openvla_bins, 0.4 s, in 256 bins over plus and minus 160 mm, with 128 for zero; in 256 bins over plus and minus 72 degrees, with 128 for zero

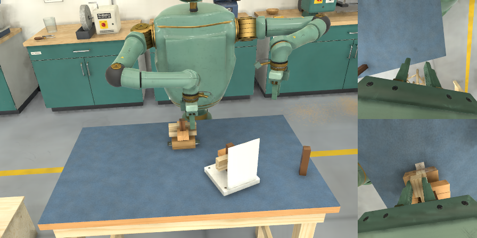R 58 23 1322, 6 86 50, 2 50 -86, 23. L 415 -105 1310, 7 86 51, 47 -48 74, 34. Base. Camera 785, -6 -86 -51

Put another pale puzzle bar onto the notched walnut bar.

128 133 121 128 128 128 0 128 128 128 128 128 128 79 128 128 128
